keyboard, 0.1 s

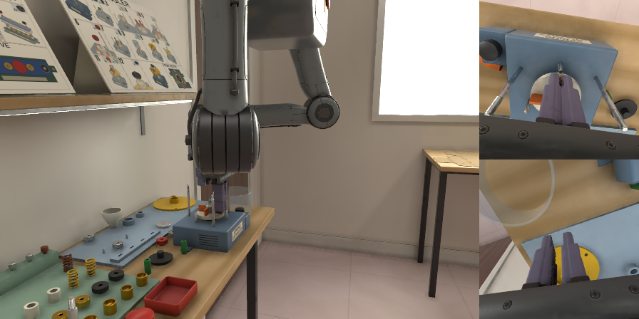R -117 279 1098, 0 100 0, -48 0 -88, 13. L -54 291 882, 0 100 0, -36 0 -93, 4. Base. Camera 383, 0 19 98, 100 1 0

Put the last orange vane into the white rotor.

L> z14
